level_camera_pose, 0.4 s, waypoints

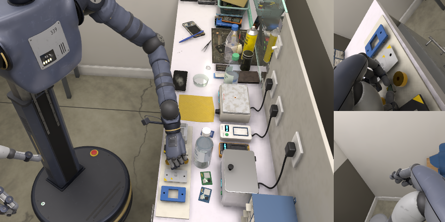R -290 597 351, 83 54 -13, -13 -3 -99, 96, tips 15 -12 123, 21 106 124, 4 106 125, -13 107 122, -28 104 102. L 45 1088 719, 27 96 -3, 8 1 100, 2, tips 17 -33 106, 18 -58 108, 7 -43 71, -10 -40 63, -21 -39 57. Base. Camera 1097, 0 74 68, 100 -1 0
R428649338583554487487497401096t500500500i500500500m500500500r500500500l500500500 L511772430527596497508501600002t500500500i500500500m500500500r500500500l500500500 B500500500

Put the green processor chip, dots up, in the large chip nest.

L511769430527596497508501600000t500498499i500502499
